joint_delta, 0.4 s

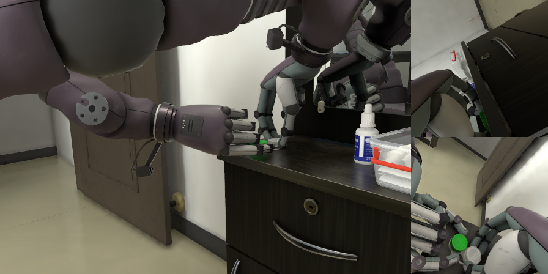R joints 48 64 82 52 -53 81 -55, 700 -429 640, -3 2 -100, 55 83 1, 20, tips 20 24 139, 23 62 140, 6 58 140, -9 36 58, -22 35 52. L joints -33 71 17 77 -22 -27 -97, 671 -403 635, 89 -41 -21, 42 91 0, 18, tips 16 -18 139, 16 -67 140, 7 -37 68, -9 -35 60, -23 -35 53. Torso joints 181. Camera 92 -680 789, 81 54 -21, 55 -84 -4

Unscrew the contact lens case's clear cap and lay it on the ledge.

R437521502396486580413486t499533488i498482493m500485492r500500500l500499501 L561509558510358521555501t499501500i499501500m500501510r500503510l500503509
